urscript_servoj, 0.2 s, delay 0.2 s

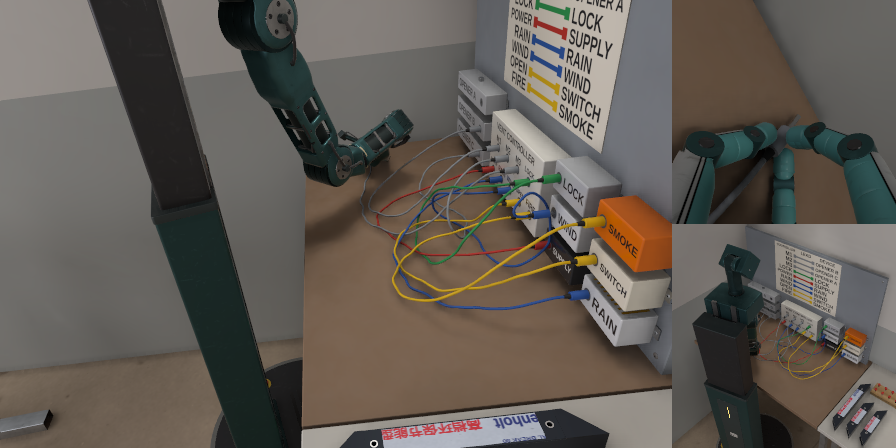R joints -31 15 81 49 -95 4, 404 391 19, 24 83 -50, 90 0 44, 12, tips 0 -16 152, 10 6 150, -14 8 152. Torso joints 677. Base. Camera -55 -872 605, 21 83 -52, 94 -31 -11
servoj([-0.5417, 0.2636, 1.4190, 0.8481, -1.6524, 0.0622])
rq_move(234)
set_thumb([0.000, -0.016, 0.152])
set_index([0.010, 0.006, 0.150])
set_middle([-0.014, 0.008, 0.152])
set_torso([0.677])
set_base([0.000, 0.000, 0.0000])

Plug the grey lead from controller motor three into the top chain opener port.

servoj([-0.5345, 0.2194, 1.5958, 0.8465, -1.6756, 0.2203])
rq_move(255)
set_thumb([0.000, -0.013, 0.151])
set_index([0.011, 0.006, 0.151])
set_middle([-0.010, 0.006, 0.151])
set_base([0.000, 0.000, -0.0003])
